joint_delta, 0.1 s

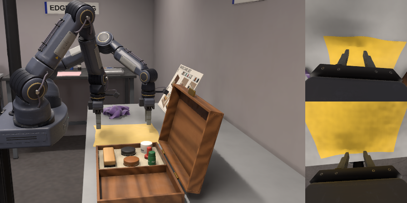R joints -35 47 -1 121 -34 29 67, 322 -12 903, -1 0 -100, -2 -100 0, 44. L joints -6 67 23 69 -47 63 45, 562 17 902, -1 0 -100, -2 -100 0, 44. Torso joints 584. Base. Camera 319 -1468 1366, 17 96 -24, 98 -17 1

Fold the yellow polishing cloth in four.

R491545476498481453518500 L482569506418486508500500 B500500500
